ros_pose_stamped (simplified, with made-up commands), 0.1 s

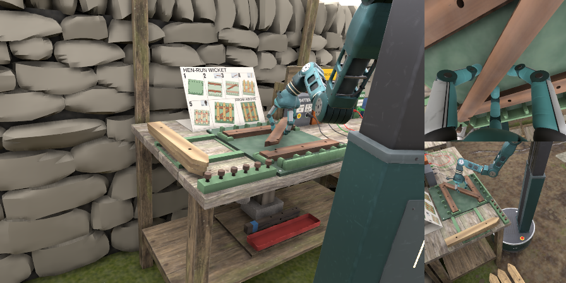R 520 4 56, 1 0 -100, -48 -87 -1, 48, tips 0 -36 153, 26 15 151, -26 15 151. Base. Camera -528 431 388, 93 -13 -35, -11 -99 6
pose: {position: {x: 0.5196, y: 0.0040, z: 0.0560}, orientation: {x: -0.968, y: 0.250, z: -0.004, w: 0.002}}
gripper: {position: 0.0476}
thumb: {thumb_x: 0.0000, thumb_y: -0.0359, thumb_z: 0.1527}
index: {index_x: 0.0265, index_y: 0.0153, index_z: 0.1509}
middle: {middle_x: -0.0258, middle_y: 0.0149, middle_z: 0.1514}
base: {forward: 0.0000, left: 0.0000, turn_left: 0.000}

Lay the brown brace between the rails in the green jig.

pose: {position: {x: 0.5199, y: -0.0010, z: 0.0470}, orientation: {x: -0.966, y: 0.260, z: -0.002, w: 0.000}}
gripper: {position: 0.0328}
thumb: {thumb_x: 0.0000, thumb_y: -0.0257, thumb_z: 0.1502}
index: {index_x: 0.0245, index_y: 0.0083, index_z: 0.1499}
middle: {middle_x: -0.0238, middle_y: 0.0079, middle_z: 0.1505}
